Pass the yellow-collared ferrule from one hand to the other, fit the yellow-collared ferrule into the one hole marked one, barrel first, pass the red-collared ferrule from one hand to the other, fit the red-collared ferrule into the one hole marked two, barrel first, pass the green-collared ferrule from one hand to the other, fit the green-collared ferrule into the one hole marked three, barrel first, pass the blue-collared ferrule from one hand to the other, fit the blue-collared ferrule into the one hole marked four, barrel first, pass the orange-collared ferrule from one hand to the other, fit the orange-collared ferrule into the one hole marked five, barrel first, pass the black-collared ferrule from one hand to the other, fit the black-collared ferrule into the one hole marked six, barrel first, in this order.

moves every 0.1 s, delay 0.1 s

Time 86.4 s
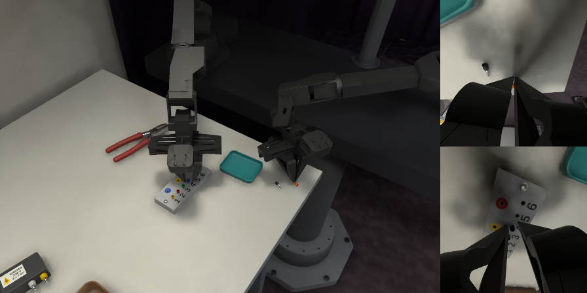C546 R483654372501598482600499499013 L547658376520597484588489546002

R498488497498500500500 L498490499500500502500
R498468494496500500500 L493468501500501504500
R498448491497499498500 L488453502499505507500
R499430489499497494500 L481446500497511512500
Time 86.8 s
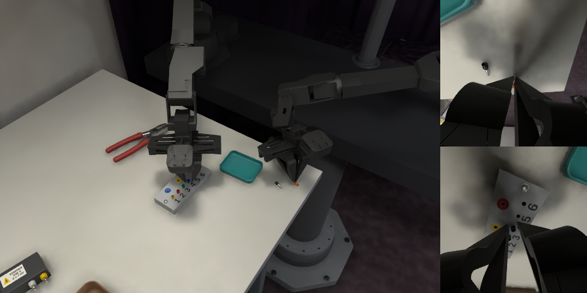C546 R483652373501599484600499499013 L548656376521596484589489545002

R501420486501494489510 L474447499495516517500
R503423487504493484500 L471456498494519519500
R504430489506492483500 L473466497493519517500
R504453493505494487500 L480473497495513513500
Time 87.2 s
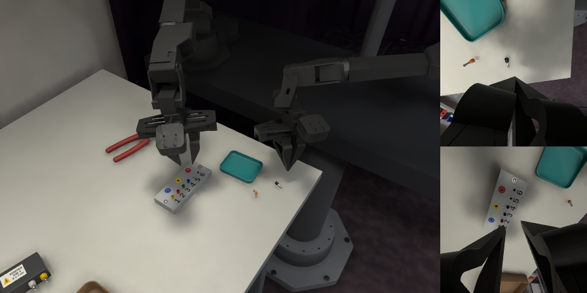C546 R484631369516598490599484506023 L541648375504597476596503527000

hold
L492477499
hold
hold
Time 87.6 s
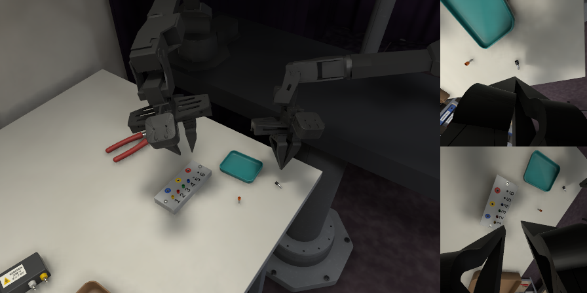C546 R485627369522597495597478508023 L539647375499596473597507522000

R500489498497500500500 L496488500500500503500
hold
hold
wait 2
L492483498502508503510
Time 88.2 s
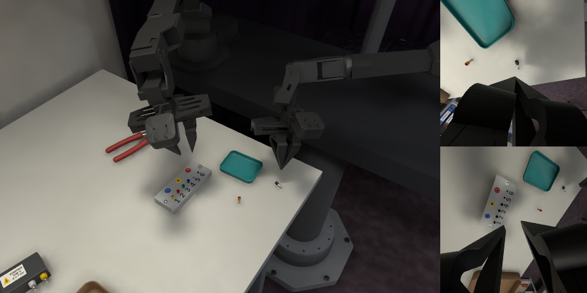C546 R485627369522597495597478508023 L539647375499596473597507522000

L488478496504516504507
L485477493505522504500
L484476490504522505500
L484475490504522505500
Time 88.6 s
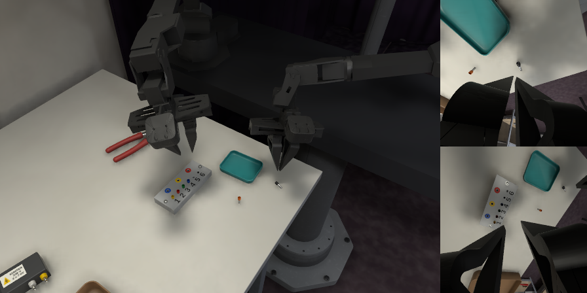C546 R485627369522597495597478508023 L536647373495597478600505501004

L485475491504522506500
L484475493503523506500
L484474492503523507500
L483473492502523507500
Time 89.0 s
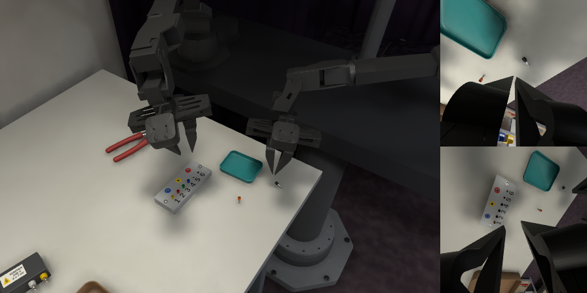C546 R485627369522597495597478508023 L533647371489598484596506474004

L482472492502523508500
L482473492502523508500
L481476492501523508500
L482481492501523507500
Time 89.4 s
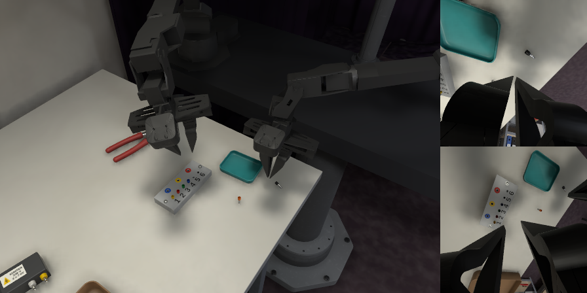C546 R485627369522597495597478508023 L530647369484598490585508448004

L483487492501523506500
L485490492501523506500
L485492491500523506500
L485492490500523507500
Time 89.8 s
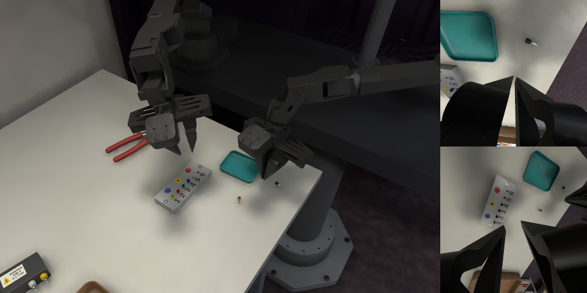C546 R485627369522597495597478508023 L526646366478598496567512426004

L485490491499522508500
L484489491499522508500
L485489491499522508500
L485489491498523508500
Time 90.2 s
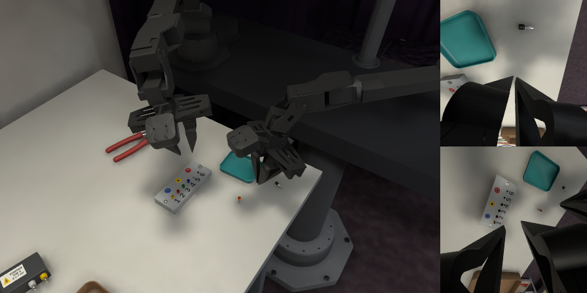C546 R485627369522597495597478508023 L523646364473596501543514411004

L484489491498522509500
L484489490497522509500
L484490491497521509500
L485494492498517508500
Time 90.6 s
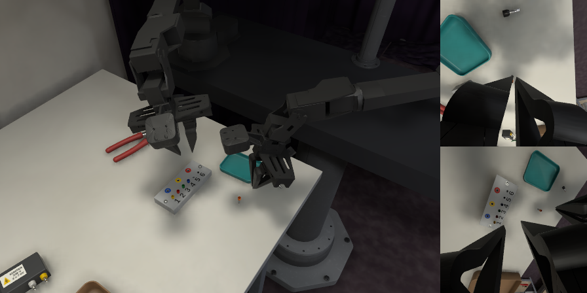C546 R485627369522597495597478508023 L520646361468594507517513402004

L486498493499512507500
L489498495499506506500
hold
hold
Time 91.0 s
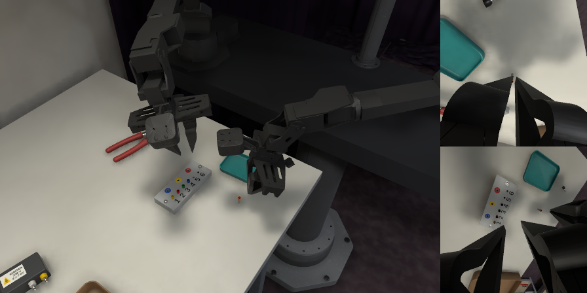C546 R485627369522597495597478508023 L517647360465593509506512401004

L496492499
hold
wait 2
L494497501
L492501502
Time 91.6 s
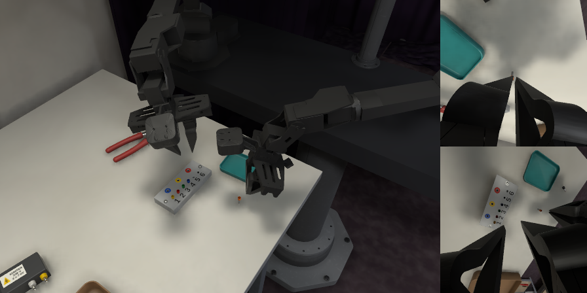C546 R485627369522597495597478508023 L517648360464593509506512401004

L489505502
L488503502
L488499502
L489496502
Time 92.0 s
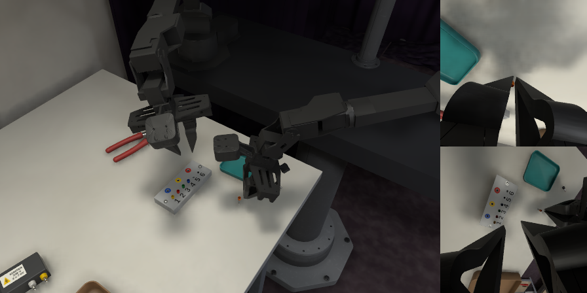C546 R485627369522597495597478508023 L515652360465593509506512401004

L490492502
L491490501
L491489501
L491489501
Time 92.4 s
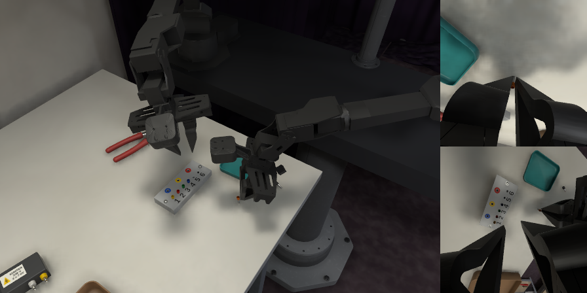C546 R485627369522597495597478508023 L514653360464593509506512401004

L491490501
L491490501
hold
L493486501500501503523
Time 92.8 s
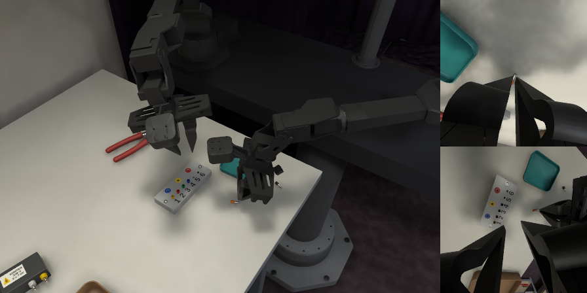C546 R485627369522597495597478508023 L513653360464593509506512401004

L493473501500501504500
L493461501500502505500
L494461500
L494465500
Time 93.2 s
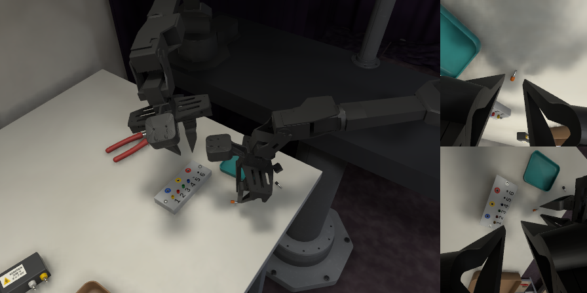C546 R485627369522597495597478508023 L513651360465593510505512401027

hold
hold
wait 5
L494470498499501506490
L495474498
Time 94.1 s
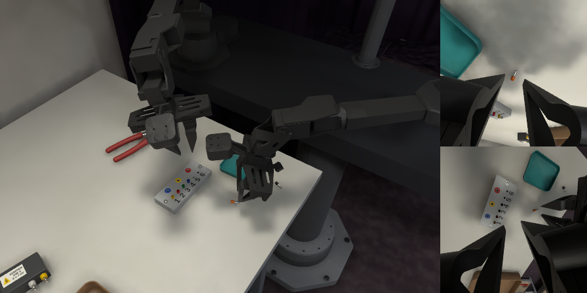C546 R485627369522597495597478508023 L513651360465593510504512401022

L495482498
L495490498
L495493498
L495494497
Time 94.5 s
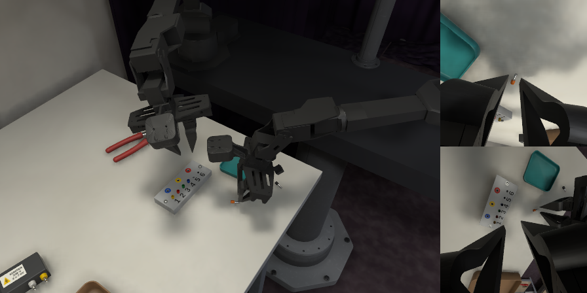C546 R485627369522597495597478508023 L513654360464593510503512401017

L495492497
L495490497500499504500
L496488497500499503500
hold
